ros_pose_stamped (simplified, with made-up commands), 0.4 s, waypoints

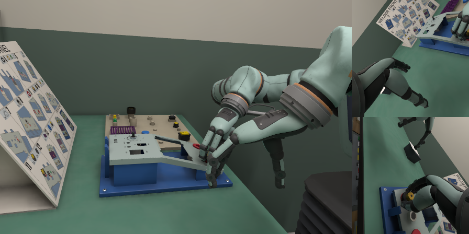R 494 -66 43, 24 2 -97, 69 70 18, 23, tips 13 23 104, 20 58 105, 5 59 105. L 503 133 104, 0 -1 -100, -99 15 0, 81, tips 13 10 103, 17 -88 105, 3 -88 105. Base. Camera 661 447 294, -15 -94 -29, -99 13 7
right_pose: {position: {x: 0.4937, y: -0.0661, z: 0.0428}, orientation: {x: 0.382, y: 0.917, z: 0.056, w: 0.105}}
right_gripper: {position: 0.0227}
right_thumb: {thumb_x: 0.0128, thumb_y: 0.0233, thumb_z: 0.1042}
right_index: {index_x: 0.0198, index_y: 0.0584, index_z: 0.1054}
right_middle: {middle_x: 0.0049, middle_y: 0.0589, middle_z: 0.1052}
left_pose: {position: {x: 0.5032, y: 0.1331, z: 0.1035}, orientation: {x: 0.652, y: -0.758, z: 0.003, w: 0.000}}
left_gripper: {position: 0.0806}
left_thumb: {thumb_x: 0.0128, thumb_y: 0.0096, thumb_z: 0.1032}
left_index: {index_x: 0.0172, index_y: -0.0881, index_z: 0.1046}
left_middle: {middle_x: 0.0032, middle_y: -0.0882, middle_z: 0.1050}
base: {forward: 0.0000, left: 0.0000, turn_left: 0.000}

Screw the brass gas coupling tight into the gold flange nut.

right_pose: {position: {x: 0.4944, y: -0.0648, z: 0.0435}, orientation: {x: 0.718, y: 0.686, z: 0.097, w: 0.072}}
right_gripper: {position: 0.0080}
right_thumb: {thumb_x: 0.0139, thumb_y: 0.0363, thumb_z: 0.1002}
right_index: {index_x: 0.0188, index_y: 0.0504, index_z: 0.1034}
right_middle: {middle_x: 0.0047, middle_y: 0.0497, middle_z: 0.1020}
left_pose: {position: {x: 0.5035, y: 0.1331, z: 0.1033}, orientation: {x: 0.652, y: -0.758, z: 0.003, w: 0.000}}
left_thumb: {thumb_x: 0.0126, thumb_y: 0.0104, thumb_z: 0.1031}
left_index: {index_x: 0.0173, index_y: -0.0881, index_z: 0.1046}
left_middle: {middle_x: 0.0033, middle_y: -0.0883, middle_z: 0.1049}
base: {forward: 0.0000, left: -0.0001, turn_left: 0.000}
